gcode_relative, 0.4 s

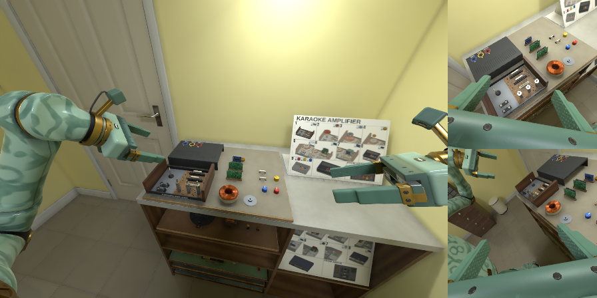R 435 -93 1170, 3 87 -50, 94 -20 -29, 110. L 422 363 1157, 74 -20 -64, -49 -81 -31, 100. Base. Head 22 33. Camera 153 33 1384, 78 31 -54, 37 -93 0

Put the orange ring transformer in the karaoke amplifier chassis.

T2 G91 G1 X38.2 Y-46.3 Z-39.3 A-2.8 B4.2 C15.7 S100.0
